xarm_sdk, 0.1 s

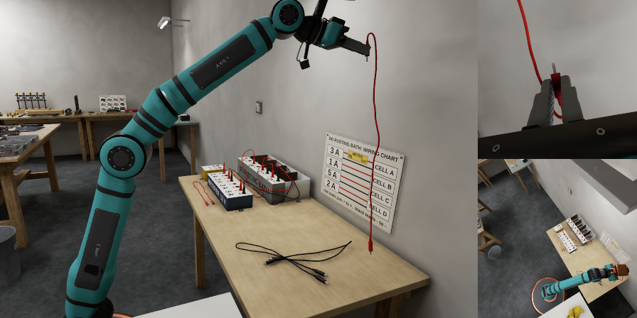R 790 -371 685, 81 -49 -31, 52 86 0, 11. Camera 76 -890 619, 51 81 -28, 85 -53 1
arm.set_servo_cartesian([789.9, -371.0, 685.3, -179.8, 72.1, 149.2])
arm.set_gripper_position(82)

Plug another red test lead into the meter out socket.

arm.set_servo_cartesian([789.9, -371.0, 685.4, -179.7, 72.1, 149.2])
arm.set_gripper_position(0)
